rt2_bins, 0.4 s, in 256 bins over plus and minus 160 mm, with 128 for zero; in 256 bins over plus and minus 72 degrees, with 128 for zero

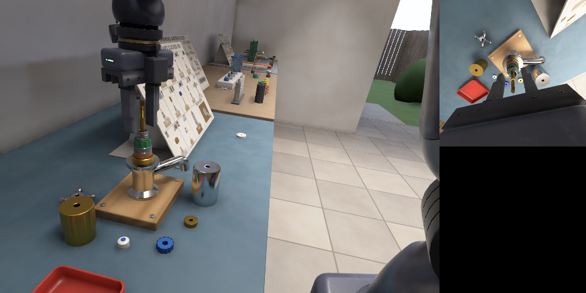R 446 -272 1026, 0 0 -100, -57 -82 0, 37. Camera 353 172 1194, -10 -90 -42, -99 6 11

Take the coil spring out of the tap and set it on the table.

0 127 128 116 128 128 128 169
